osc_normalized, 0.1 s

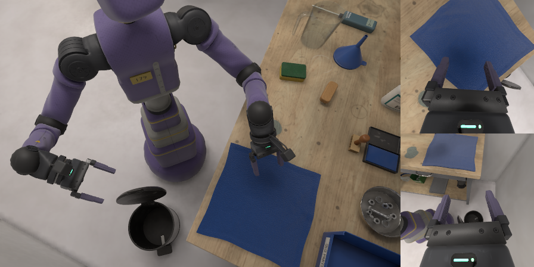R 364 -201 1110, 54 71 -45, 83 -54 13, 68. L 462 234 1029, 65 2 -76, 0 -100 -2, 68. Camera 548 -5 1723, -34 12 -93, 36 93 -1

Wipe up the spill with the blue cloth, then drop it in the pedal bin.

[0.000, 0.000, 0.000, 0.000, 0.000, 0.000, -1.00, 0.091, -0.037, -0.072, -0.005, 0.053, 0.039, -1.00]
